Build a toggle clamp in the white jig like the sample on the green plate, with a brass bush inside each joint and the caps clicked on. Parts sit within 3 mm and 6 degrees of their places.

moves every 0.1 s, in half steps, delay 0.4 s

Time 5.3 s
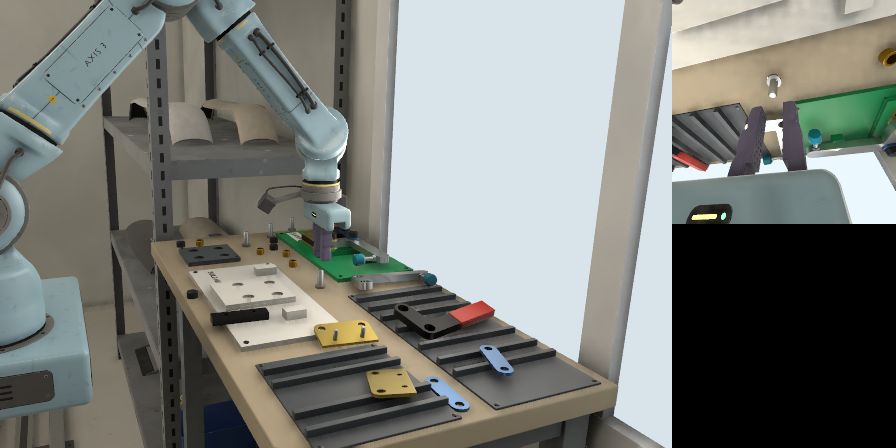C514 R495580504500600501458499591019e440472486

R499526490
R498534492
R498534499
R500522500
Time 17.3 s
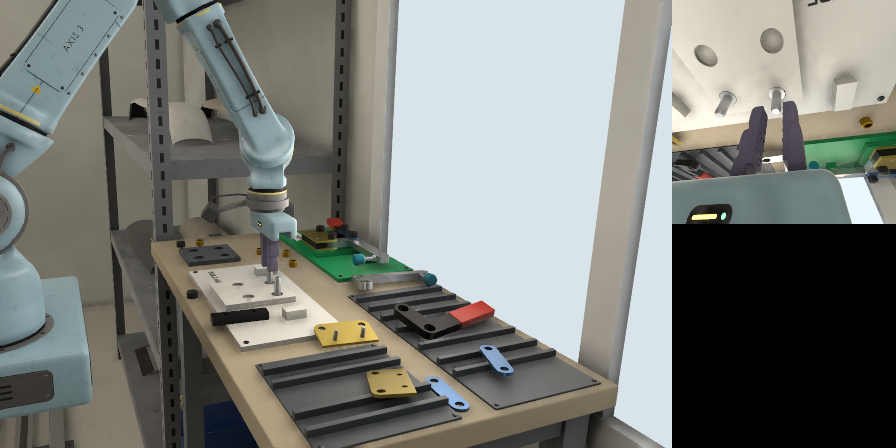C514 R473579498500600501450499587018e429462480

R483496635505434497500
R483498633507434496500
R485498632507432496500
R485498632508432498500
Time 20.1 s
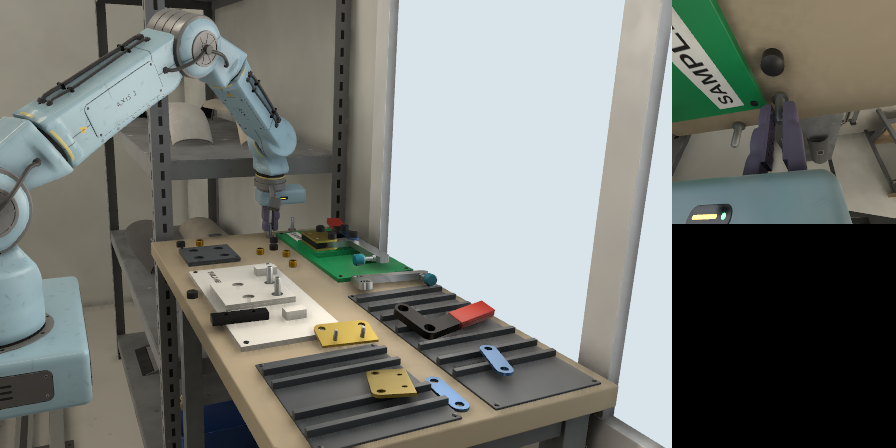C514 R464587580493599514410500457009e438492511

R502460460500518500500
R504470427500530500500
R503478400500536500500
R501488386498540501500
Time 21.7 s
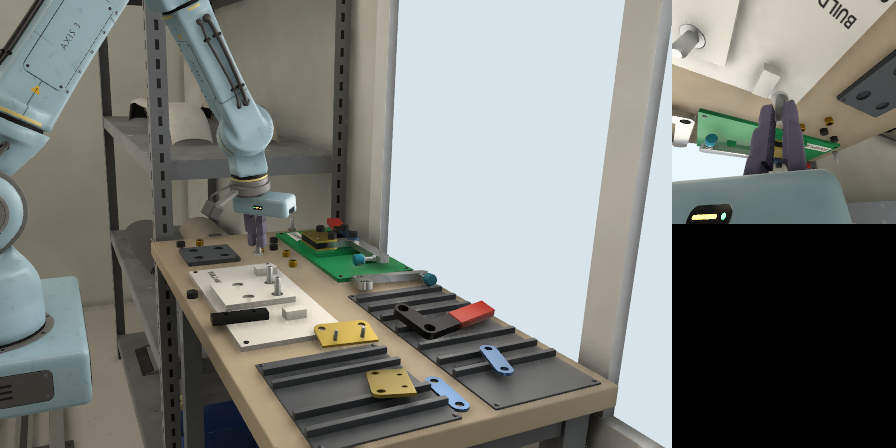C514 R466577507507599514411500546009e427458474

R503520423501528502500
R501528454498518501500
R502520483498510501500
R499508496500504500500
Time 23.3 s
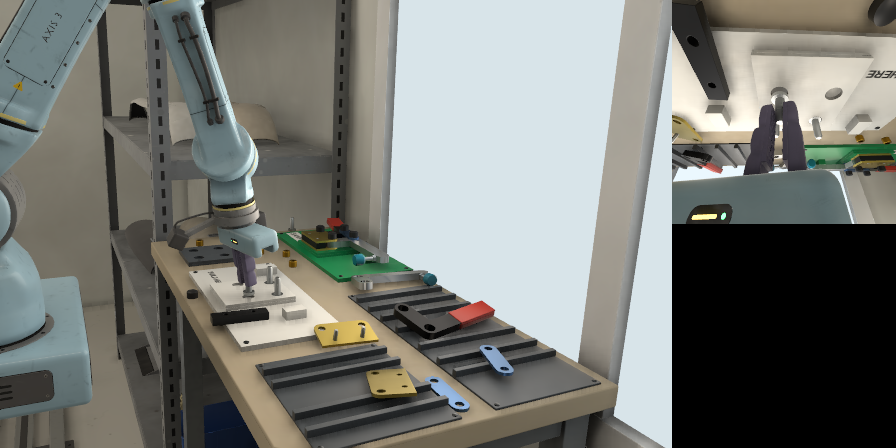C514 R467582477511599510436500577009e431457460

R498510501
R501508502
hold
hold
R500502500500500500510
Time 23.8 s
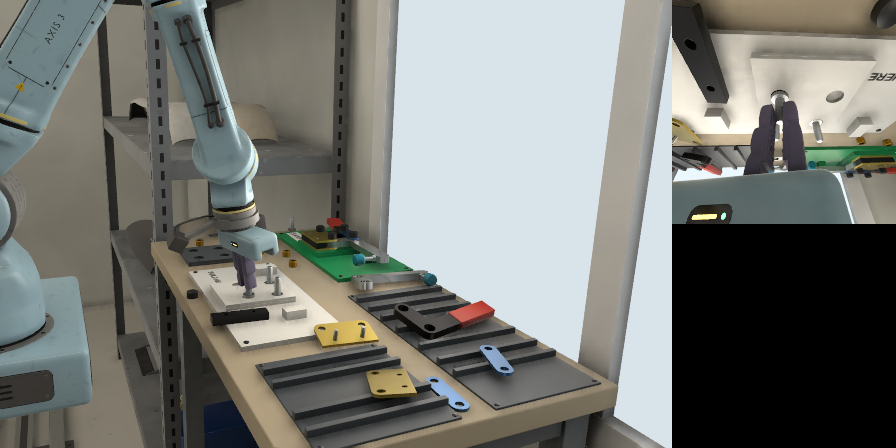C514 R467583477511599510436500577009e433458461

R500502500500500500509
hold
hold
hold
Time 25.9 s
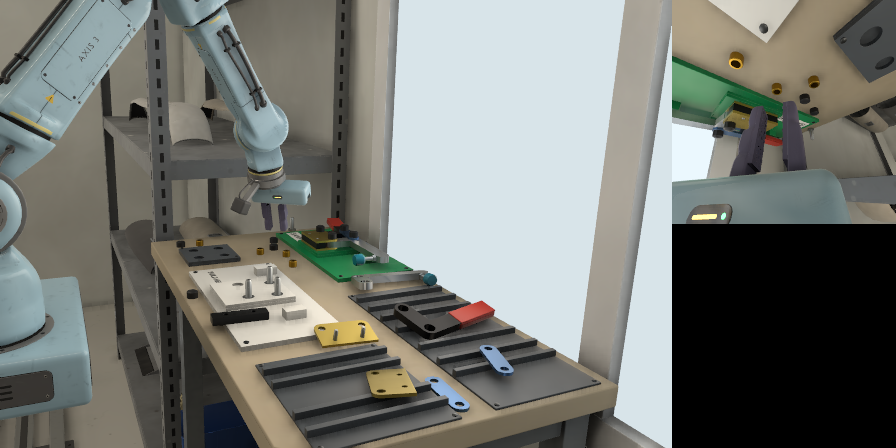C514 R471575544504595531401500512018e436467483

R508504626511460501500
R507510616511462501500
R507522589509470502500
R505530552507480502500
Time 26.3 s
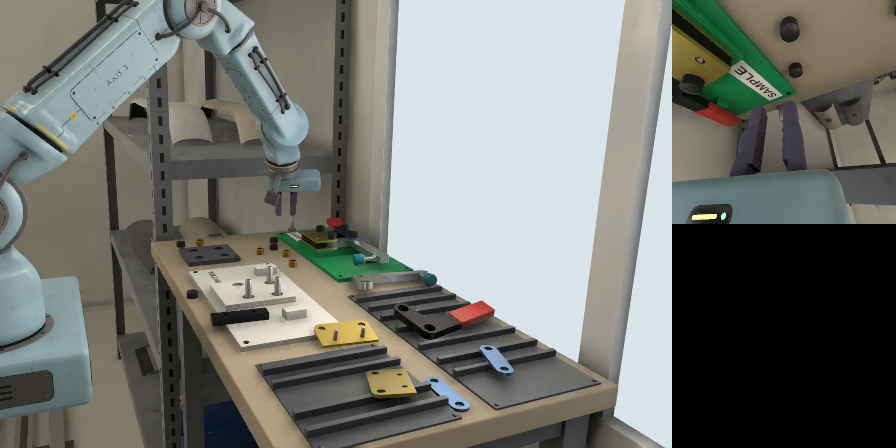C514 R473575576491592538403500477018e445481495

R504522524504490501500
hold
R500500500
hold
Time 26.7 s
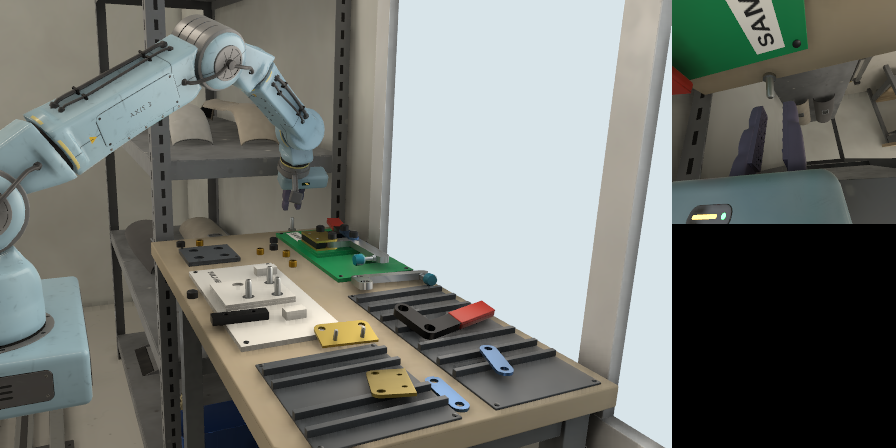C514 R474579592482590540409500458018e451498505

hold
hold
R505512505
R507526513
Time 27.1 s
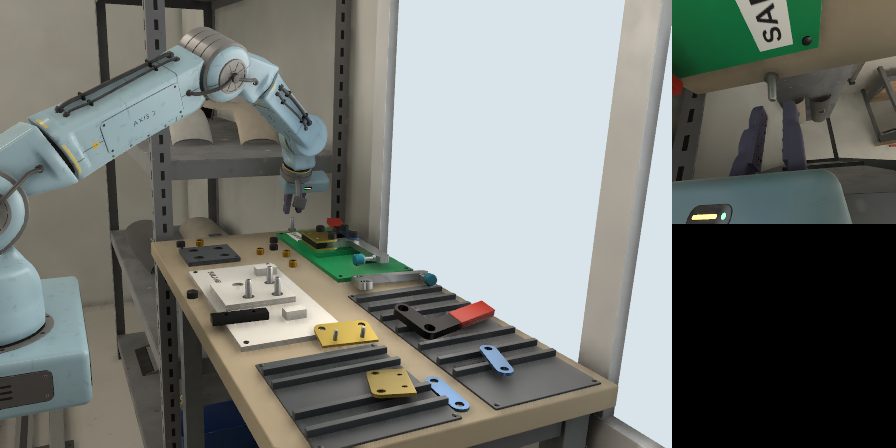C514 R474580593482590540409500458018e451500506

R502536516
R496532516
R496520509
hold
hold
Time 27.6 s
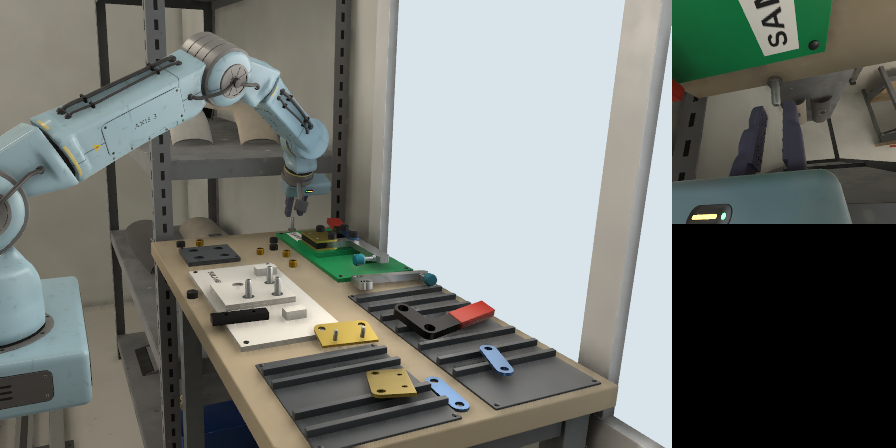C514 R475583595481590540409500458018e452504508

R500500500500500500482
R500502500
hold
hold
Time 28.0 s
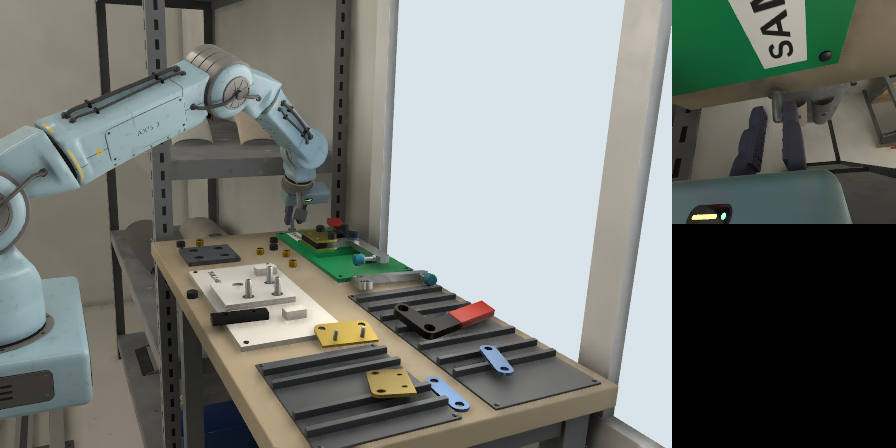C514 R474587596482590540409500458018e452506509

hold
hold
R499482496
R499464488
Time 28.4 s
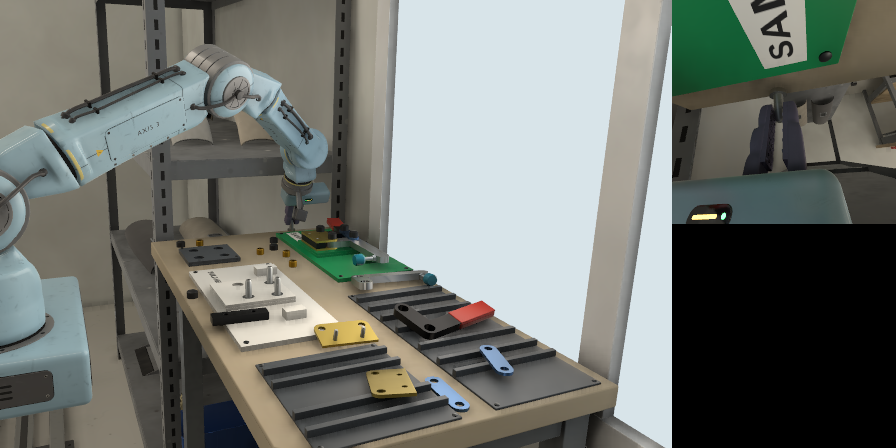C514 R474587596482590540409500458008e452506509

R495458456
R490468420
R487478394
R484488384
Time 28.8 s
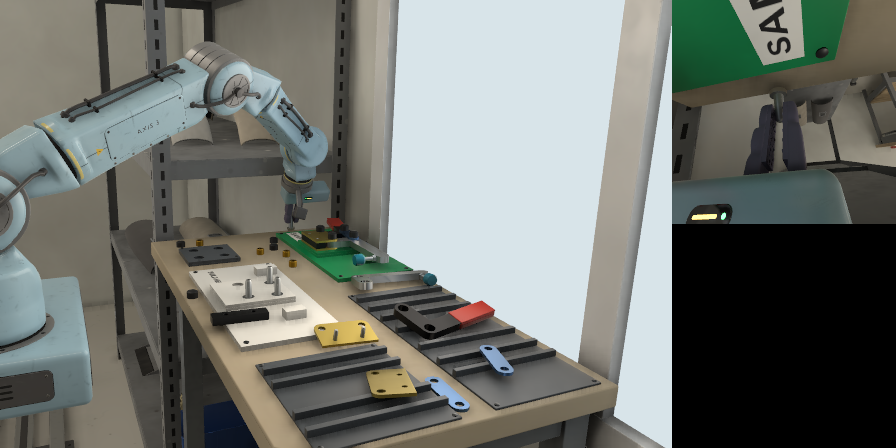C514 R474583595482590540409500458008e451503508

R483494378
R485496378
R485498378
R484498376499498502500e494454415
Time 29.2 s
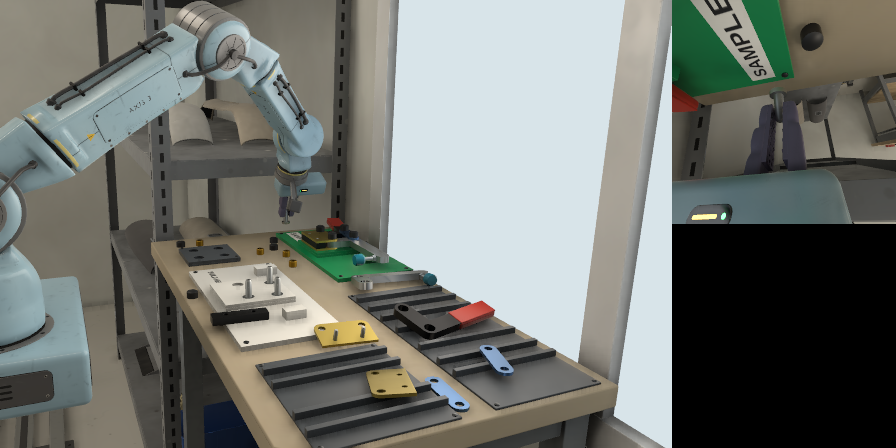C514 R471578574482590541409501458008e453487492

R483496378e491460418
R483496378e492464413
R484496376498500501500e491468409
R485496378e487472408
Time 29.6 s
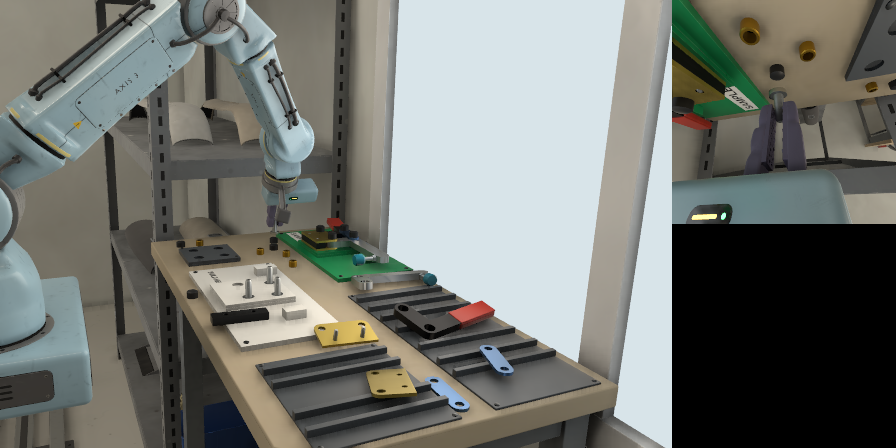C514 R468577548482590540409500458008e453476472

R485498378e483476409
R485498378
R486504382
R486512390
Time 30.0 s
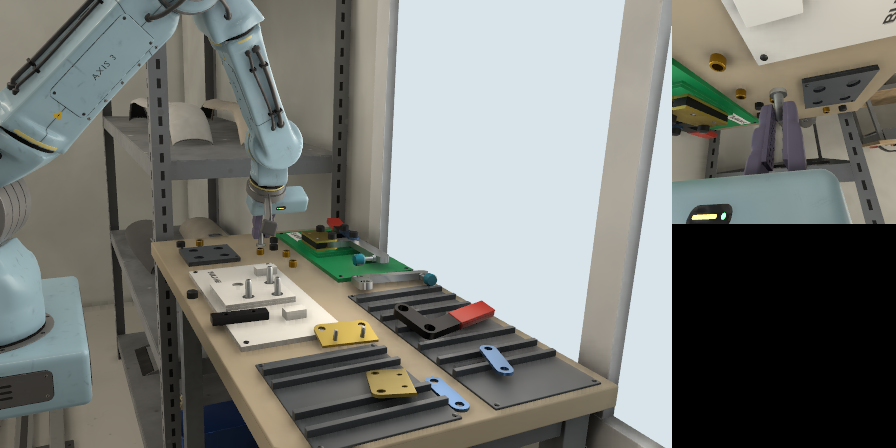C514 R464576518481590540409500457008e451469453

R490522420
R494528454
R499520480
R500506494498500501500
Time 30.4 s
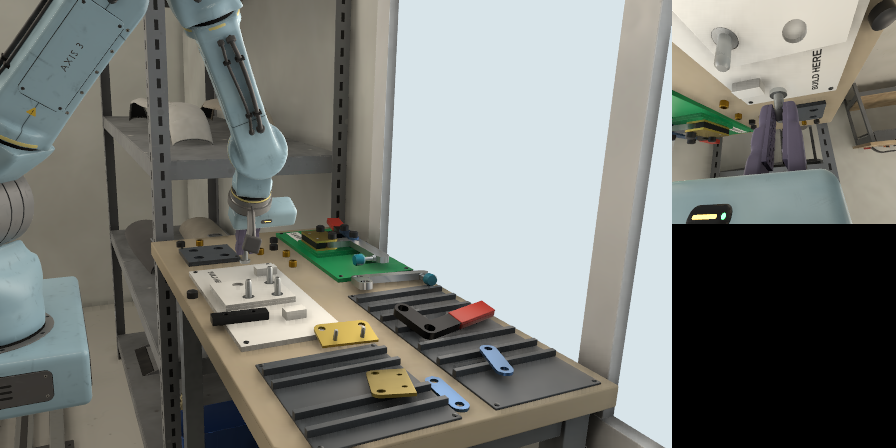C514 R461578493481590540409500458008e446465434

hold
hold
R502504501
R503508503
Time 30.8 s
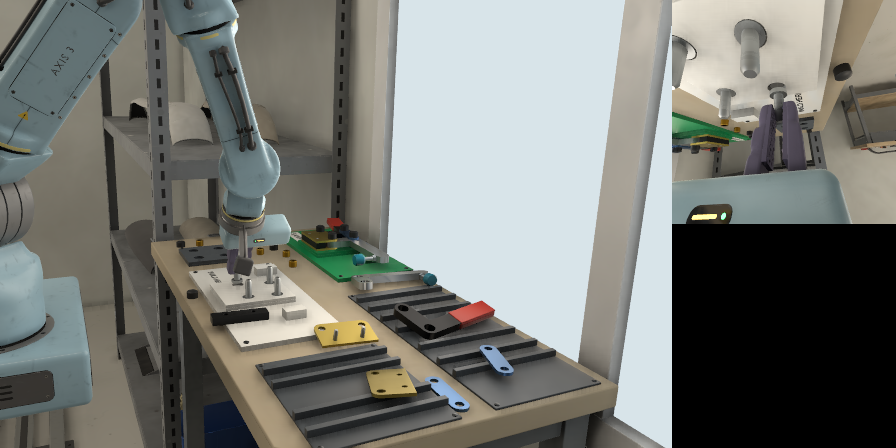C514 R460581489481590539409499457008e448467430

R502512501
R500510500
R500508500
hold
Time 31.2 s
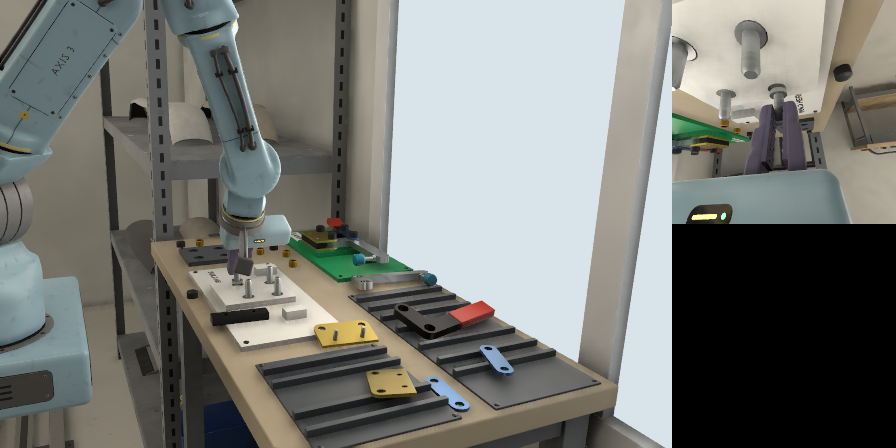C514 R461582490481590539410499457008e449468430

R500500500
hold
R500500500500500500510
R500500500500500500509
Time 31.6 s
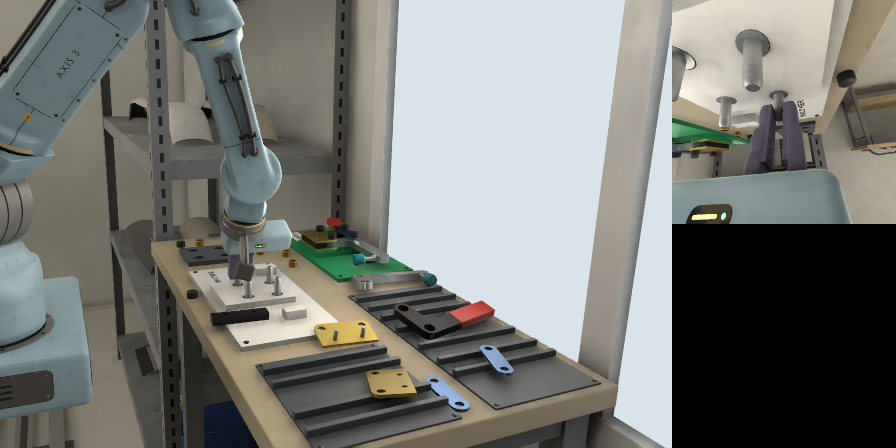C514 R461583490481590539410499457009e450469430

hold
hold
hold
hold
R498488501
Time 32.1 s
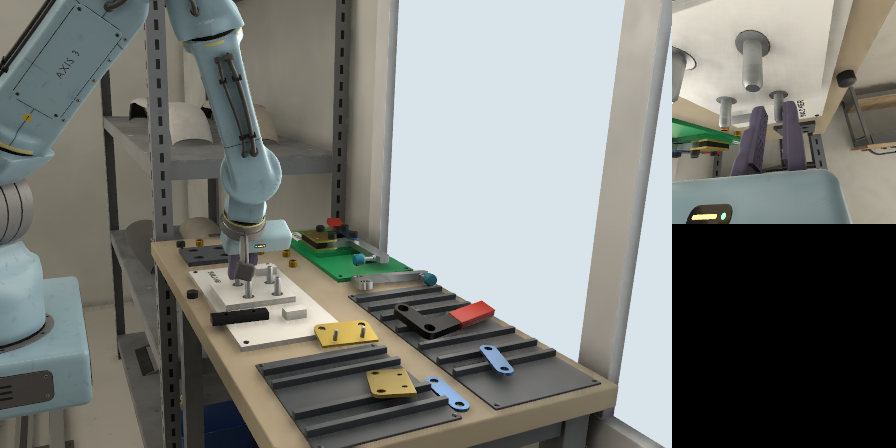C514 R461583490481590539410499457018e450469430

R500474494
R518466475498502499500
R539470453493502498537
R561480431491502496500
R575490414488504495500
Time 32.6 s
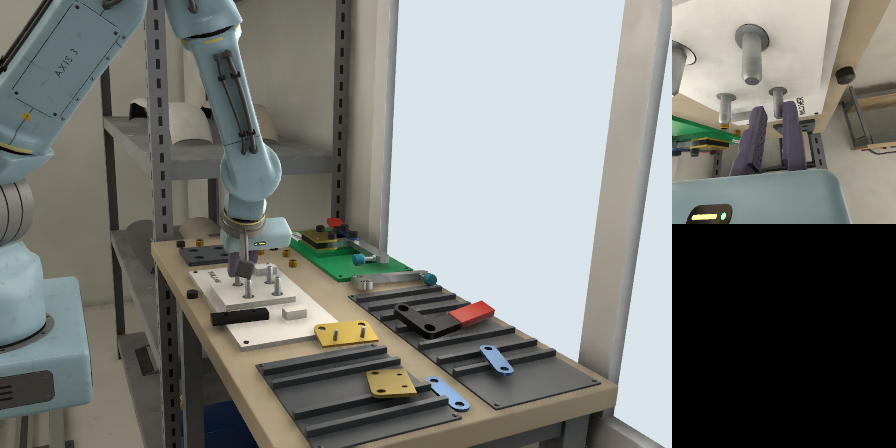C514 R460581489481590539409499457018e447467430

R581498407488506495500
R579502407489504497500
R579504407487504497500
R579506407486504495500
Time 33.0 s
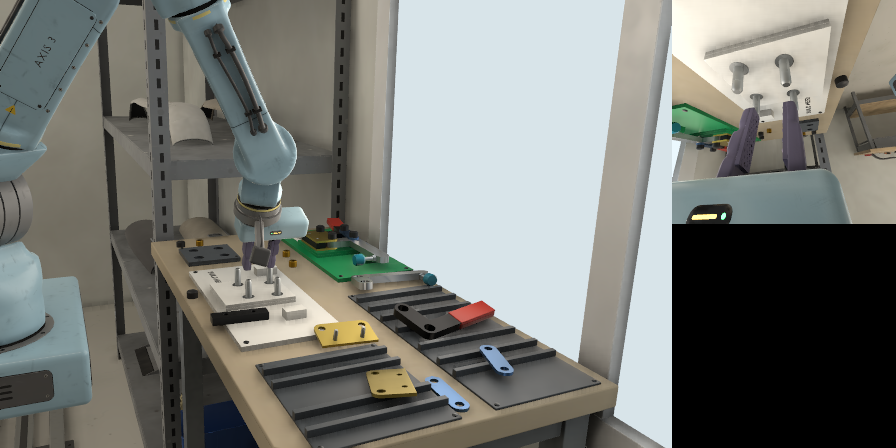C514 R475576473485593533408499460046e443464425

R574510413488504495500
R568516420489504497500e526526489
R549526444491502496500
R529530470493500498500
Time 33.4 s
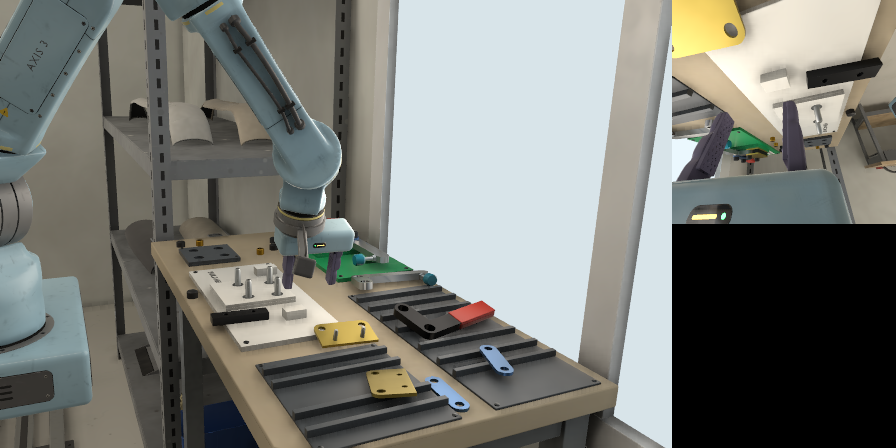C514 R490577456488596526407499463055e445468420

R511520487
hold
hold
R500500500
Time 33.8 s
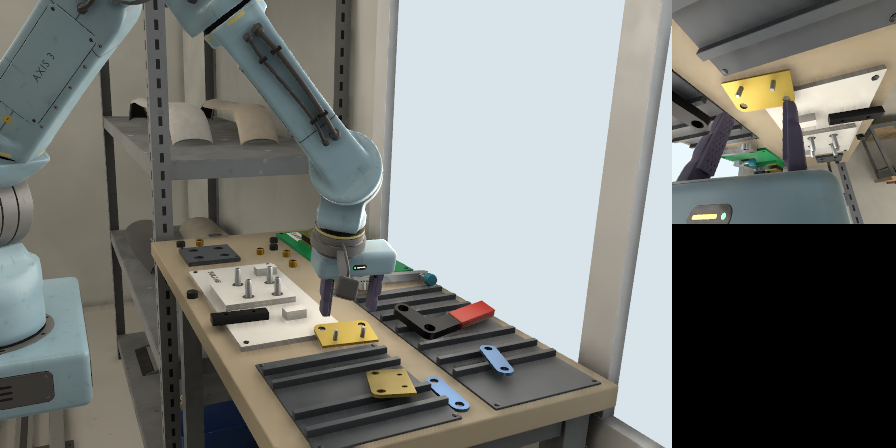C514 R501581443490597520407498465055e451473418

R502502501
R502512506
R501524510500502500500
R499532513
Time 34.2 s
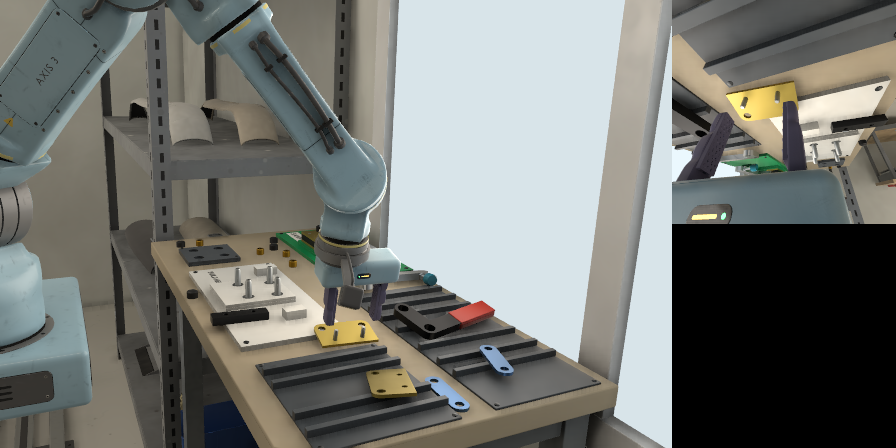C514 R501582442491598520407498465055e452474418

R498532509
R497520505
hold
hold
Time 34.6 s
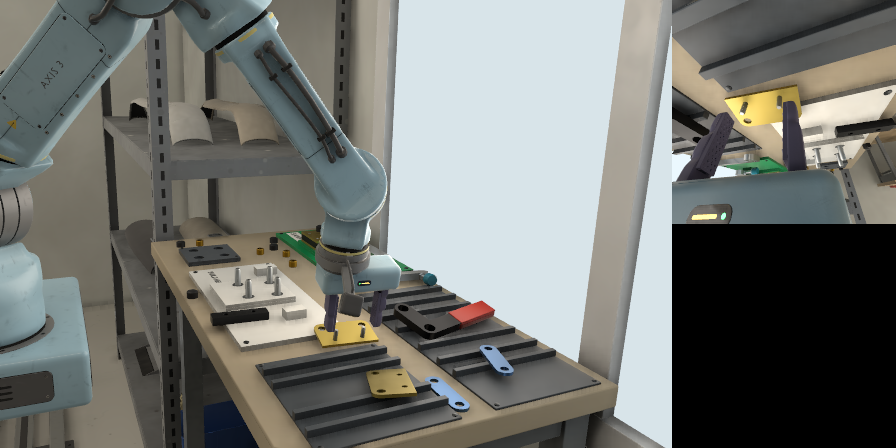C514 R501588445491598520406498465055e454476418

R500500500500500500460
R500500500500500500460
R500500500500500500460
R500500500500500500460
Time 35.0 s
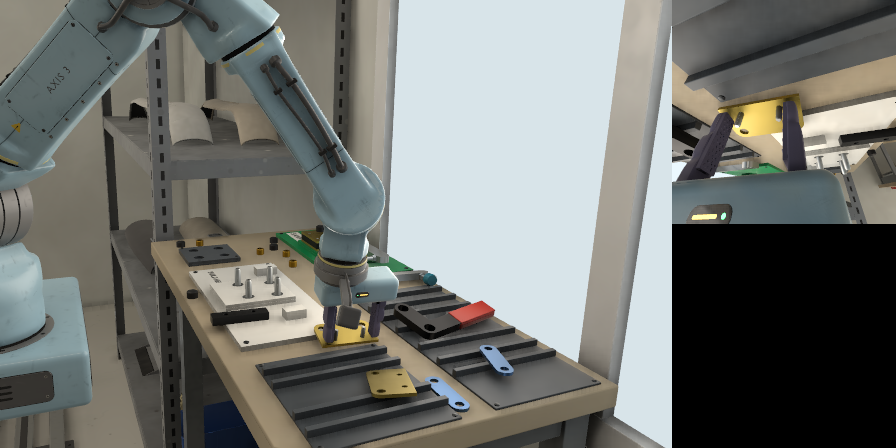C514 R501589445491598520406498465055e456477419

R500500500500500500490
R500500500500500500490
R500500500500500500490
hold
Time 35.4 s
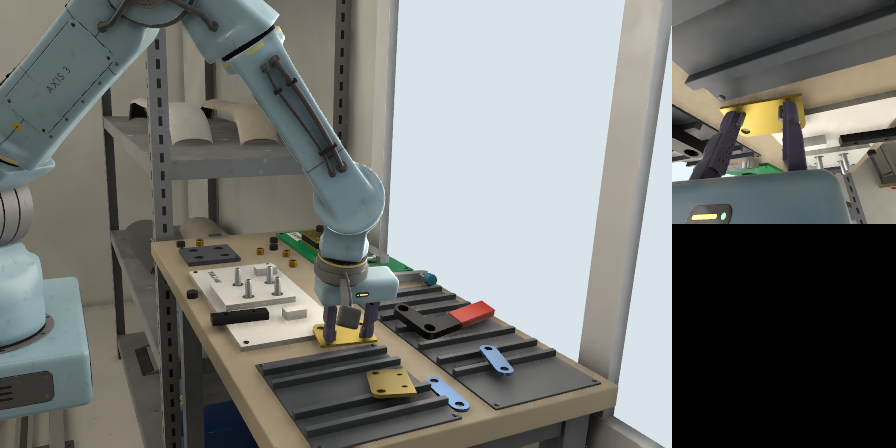C514 R501589445491598520406498465045e456477419

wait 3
R500482500
R500468500
R500474500
R500490500
hold
hold
R499482502500504500500
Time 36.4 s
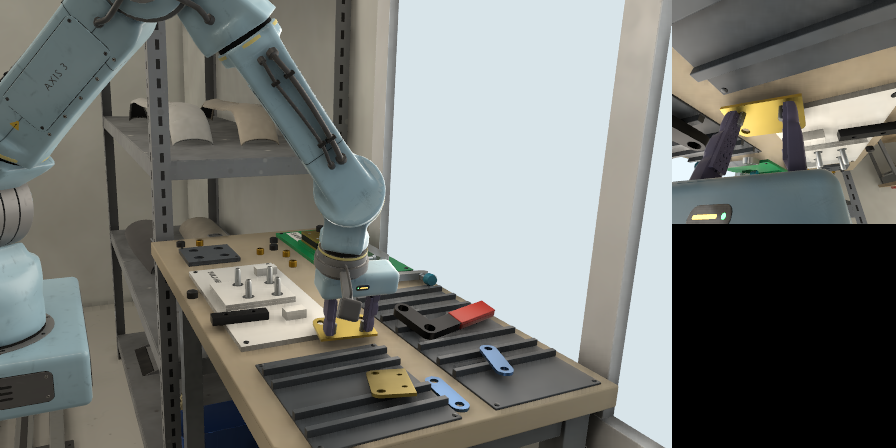C514 R501585445491598520406498465045e453475419

R494464508498512501500
R472458528495532497500
R447464551493552498500
R430474566491564498500
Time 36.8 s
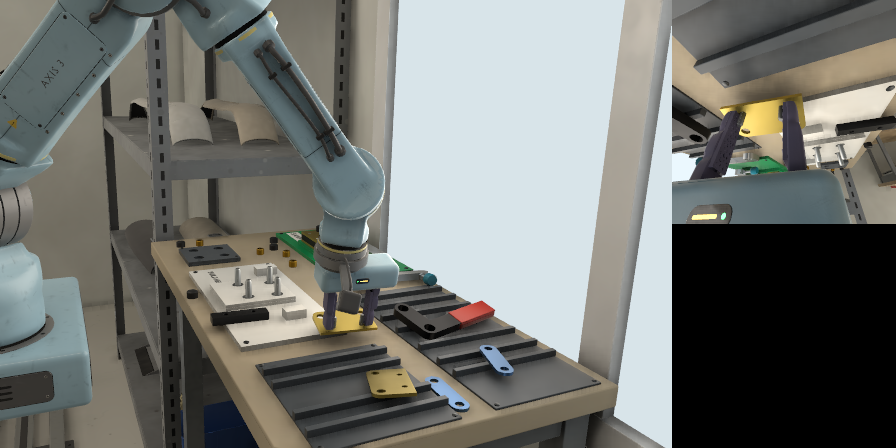C514 R501585445491598520406498466045e452474419

R425484571490570501500
R425488571490568501500
R430490566490562503500
R433492561492560502500
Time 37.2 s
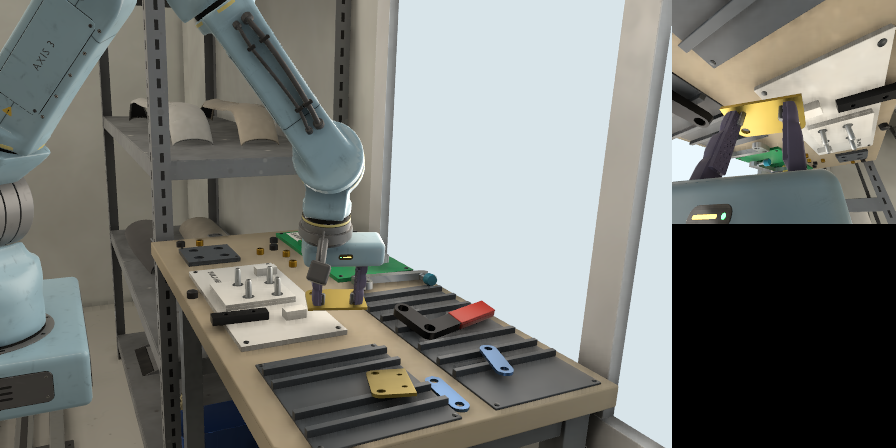C514 R491576454499599516400499501045e442463431

R435494560493558504500
R435494558493556506500
R435500560493558506500
R433504561493560506500
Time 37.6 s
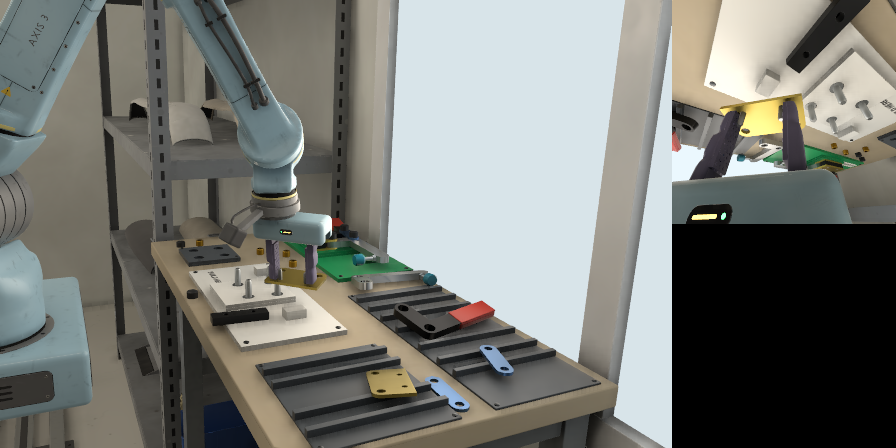C514 R476574468504600508412499548045e431456449

R445514549495550505500
R465524532497536505500
R483522515499522504500
R493508506
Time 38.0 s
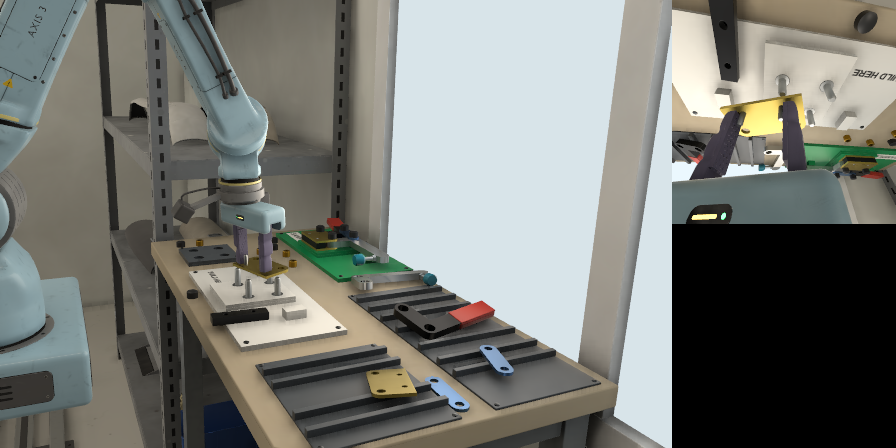C514 R463574479503600502436500577045e422453462

R498500501
hold
hold
R500502500
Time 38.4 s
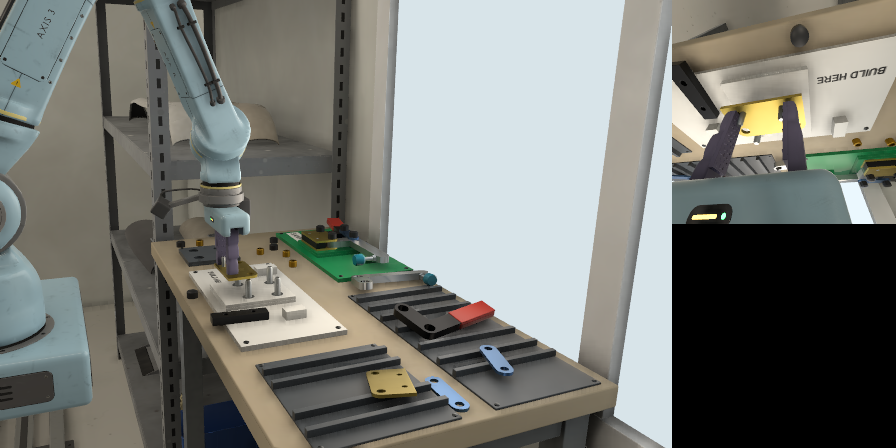C514 R456578485499600500457500590045e422455468

R500506500
R500510500
R500512500498500499500
R500516500
